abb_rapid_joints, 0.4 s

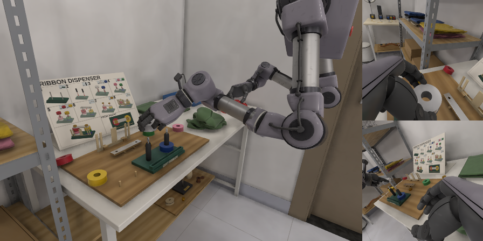R joints -26 -4 138 57 -84 8, 271 -42 175, -30 81 -50, 94 34 0, 29, tips 15 25 125, 22 69 126, 5 69 125, -13 70 122, -33 70 109. L joints -21 21 123 -24 -71 114, 405 432 165, 64 -5 -77, -9 -100 0, 51, tips 15 -12 124, 23 -79 125, 5 -78 125, -12 -42 56, -28 -39 51. Torso joints 522. Base. Camera -67 932 437, 52 -77 -35, -82 -57 3
T_ROB_R: MoveAbsJ [-26.0,-4.4,138.0,57.5,-83.8,8.0], vmax, fine, tool0;
T_ROB_R: g_MoveTo 29.4;
T_ROB_R: Set_thumb [14.9,24.8,124.7];
T_ROB_R: Set_index [22.4,69.1,125.5];
T_ROB_R: Set_middle [5.0,69.2,125.1];
T_ROB_R: Set_ring [-12.8,70.0,121.8];
T_ROB_R: Set_little [-32.9,70.2,109.3];
T_ROB_L: MoveAbsJ [-20.9,20.8,123.4,-24.2,-71.2,113.8], vmax, fine, tool0;
T_ROB_L: g_MoveTo 51.2;
T_ROB_L: Set_thumb [14.7,-12.3,124.3];
T_ROB_L: Set_index [23.4,-78.6,125.3];
T_ROB_L: Set_middle [5.0,-78.3,125.1];
T_ROB_L: Set_ring [-11.7,-42.0,56.1];
T_ROB_L: Set_little [-27.6,-39.4,51.1];
Set_torso [521.8];
Set_base [0.0,0.0,0.0];

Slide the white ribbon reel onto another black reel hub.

T_ROB_R: MoveAbsJ [-26.0,-4.6,138.0,57.4,-83.9,7.9], vmax, fine, tool0;
T_ROB_R: Set_thumb [14.8,24.7,125.1];
T_ROB_R: Set_index [22.2,69.3,125.5];
T_ROB_R: Set_middle [5.0,68.4,124.8];
T_ROB_R: Set_ring [-13.2,70.1,121.8];
T_ROB_R: Set_little [-33.1,70.7,109.2];
T_ROB_L: MoveAbsJ [-21.6,20.1,119.7,-27.4,-70.5,119.3], vmax, fine, tool0;
T_ROB_L: g_MoveTo 36.3;
T_ROB_L: Set_thumb [15.8,-25.6,123.5];
T_ROB_L: Set_index [22.4,-71.1,124.4];
T_ROB_L: Set_middle [5.0,-71.8,123.4];
T_ROB_L: Set_ring [-11.5,-41.6,56.8];
T_ROB_L: Set_little [-27.3,-39.5,51.1];
Set_base [0.0,-0.1,0.0];
